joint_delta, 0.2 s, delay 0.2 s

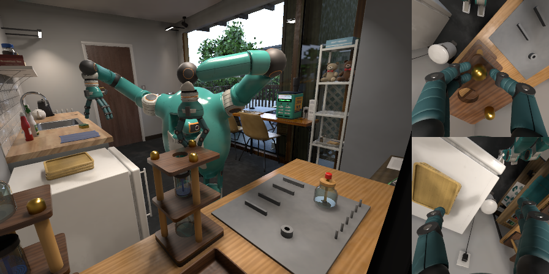R joints 74 126 -43 123 126 -99 -65, 249 -421 1157, 0 -1 -100, 0 100 -1, 126, tips 0 -75 146, 12 74 147, -12 74 147. L joints 124 67 -94 111 -62 83 163, 400 155 1099, 0 0 -100, -14 99 0, 33, tips 0 25 146, 12 -25 147, -12 -24 147. Torso joints 479. Base. Camera 1029 420 1315, -91 -31 -28, -31 95 -5

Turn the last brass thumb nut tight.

R500500500500500500500500 L500500501500500501498489t500495500i500506500m500505500 B500500500
